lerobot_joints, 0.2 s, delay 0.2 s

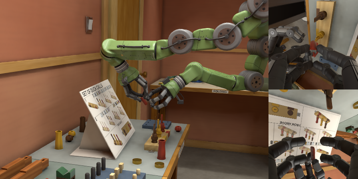R joints -33 -18 22 101 161 60 78, 512 68 1008, 70 41 -58, -50 87 0, 24, tips 19 -20 131, 18 20 131, -18 20 131, -18 -20 131. L joints -5 44 26 18 135 158 -56, 549 66 1043, -50 -33 -80, 86 -4 -51, 11, tips 18 13 146, 18 -14 146, -18 -7 144, -18 7 144. Torso joints 846. Base. Camera 205 1490 1301, 26 -95 -15, -96 -26 3
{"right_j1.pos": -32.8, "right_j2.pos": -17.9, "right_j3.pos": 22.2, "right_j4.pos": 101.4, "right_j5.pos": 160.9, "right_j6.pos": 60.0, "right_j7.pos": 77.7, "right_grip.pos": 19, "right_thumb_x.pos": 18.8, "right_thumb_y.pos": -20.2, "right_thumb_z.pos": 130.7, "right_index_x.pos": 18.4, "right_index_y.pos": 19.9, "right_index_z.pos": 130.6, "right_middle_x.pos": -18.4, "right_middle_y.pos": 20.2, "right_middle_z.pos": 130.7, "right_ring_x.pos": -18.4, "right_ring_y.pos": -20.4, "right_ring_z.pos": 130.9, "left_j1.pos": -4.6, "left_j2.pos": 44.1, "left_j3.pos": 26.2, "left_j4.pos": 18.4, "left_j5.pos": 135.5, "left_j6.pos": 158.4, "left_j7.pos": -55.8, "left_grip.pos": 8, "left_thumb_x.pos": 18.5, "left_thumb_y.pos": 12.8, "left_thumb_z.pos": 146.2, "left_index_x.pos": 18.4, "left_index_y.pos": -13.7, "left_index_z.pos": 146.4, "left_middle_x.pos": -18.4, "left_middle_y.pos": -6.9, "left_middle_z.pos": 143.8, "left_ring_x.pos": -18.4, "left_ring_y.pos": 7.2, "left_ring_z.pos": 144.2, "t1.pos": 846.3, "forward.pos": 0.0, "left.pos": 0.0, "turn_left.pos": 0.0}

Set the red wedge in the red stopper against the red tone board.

{"right_j1.pos": -33.2, "right_j2.pos": -24.4, "right_j3.pos": 24.4, "right_j4.pos": 110.6, "right_j5.pos": 158.8, "right_j6.pos": 65.9, "right_j7.pos": 75.9, "right_grip.pos": 19, "right_thumb_x.pos": 18.8, "right_thumb_y.pos": -20.5, "right_thumb_z.pos": 130.7, "right_index_x.pos": 18.4, "right_index_y.pos": 20.1, "right_index_z.pos": 130.2, "right_middle_x.pos": -18.4, "right_middle_y.pos": 20.3, "right_middle_z.pos": 130.5, "right_ring_x.pos": -18.4, "right_ring_y.pos": -20.7, "right_ring_z.pos": 131.0, "left_j1.pos": -4.6, "left_j2.pos": 44.1, "left_j3.pos": 27.0, "left_j4.pos": 17.8, "left_j5.pos": 135.1, "left_j6.pos": 158.9, "left_j7.pos": -56.2, "left_grip.pos": 0, "left_thumb_x.pos": 18.5, "left_thumb_y.pos": 7.3, "left_thumb_z.pos": 144.1, "left_index_x.pos": 18.4, "left_index_y.pos": -6.1, "left_index_z.pos": 143.2, "left_middle_x.pos": -18.4, "left_middle_y.pos": -5.1, "left_middle_z.pos": 143.8, "left_ring_x.pos": -18.4, "left_ring_y.pos": 5.8, "left_ring_z.pos": 143.7, "t1.pos": 843.2, "forward.pos": 0.0, "left.pos": 0.0, "turn_left.pos": 0.0}
